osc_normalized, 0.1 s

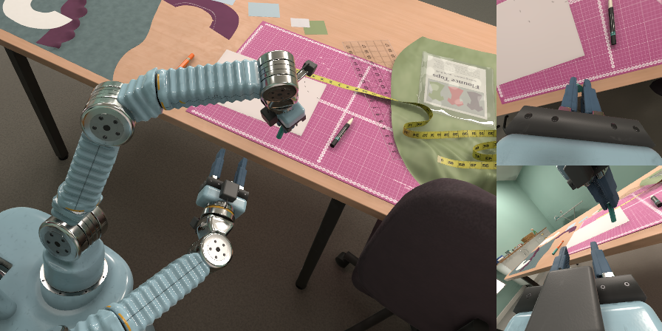R 334 456 836, -31 95 4, 87 30 -39, 43. L 399 594 865, 4 38 -92, 90 -41 -13, 13. Camera 585 -57 1608, -22 54 -81, 88 46 7

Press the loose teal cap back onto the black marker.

[-0.021, 0.048, -0.008, 0.000, 0.000, 0.000, 0.15, -0.096, -0.064, -0.001, -0.007, 0.070, 0.014, 0.99]
